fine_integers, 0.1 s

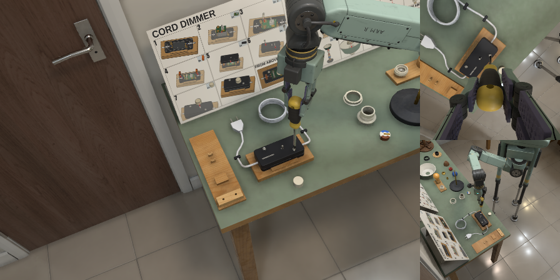R 594 -234 242, 1 7 -100, -99 15 0, 31. Base. Camera 437 365 966, 35 -48 -80, -91 -40 -15
59398,-23369,24200,-20120,23400,674,3075,0,0,0

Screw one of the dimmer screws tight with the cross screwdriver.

59614,-23311,24200,-25517,17577,870,0,4,-2,0
